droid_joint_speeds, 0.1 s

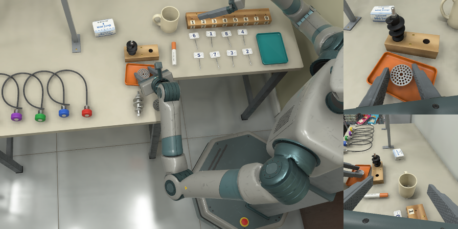R joints 18 46 2 135 -123 80 18, 587 -307 227, 74 37 -57, 39 -92 -9, 128. L joints 31 15 -43 108 -162 75 21, 672 -6 34, 63 -37 -68, -50 -86 0, 53. Torso joints 685. Camera 328 594 1376, 10 -35 -93, -86 -50 9

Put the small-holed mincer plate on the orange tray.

[0.00, 0.00, 0.00, 0.00, 0.00, 0.00, 0.00, 0.00, -0.03, 0.01, -0.01, -0.06, -0.01, -0.08, -0.02, 0.67, 0.000]
